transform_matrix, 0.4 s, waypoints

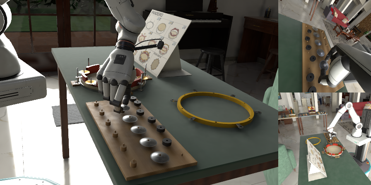R 365 -278 20, 0 0 -100, -81 -58 0, 20, tips 24 38 154, 24 96 156, 9 62 94, -14 59 84, -31 58 76. Base. Camera -146 -936 426, 61 69 -38, 76 -64 6
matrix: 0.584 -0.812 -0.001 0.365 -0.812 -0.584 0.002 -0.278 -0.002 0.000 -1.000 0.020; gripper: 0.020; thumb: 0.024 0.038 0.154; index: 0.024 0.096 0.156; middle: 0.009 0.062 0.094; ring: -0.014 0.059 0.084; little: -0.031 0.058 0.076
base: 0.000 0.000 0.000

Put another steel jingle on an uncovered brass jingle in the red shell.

matrix: 0.657 -0.754 -0.002 0.380 -0.754 -0.657 -0.004 -0.267 0.001 0.004 -1.000 0.081; gripper: 0.005; thumb: 0.024 0.040 0.153; index: 0.025 0.093 0.155; ring: -0.014 0.060 0.084; little: -0.030 0.058 0.076
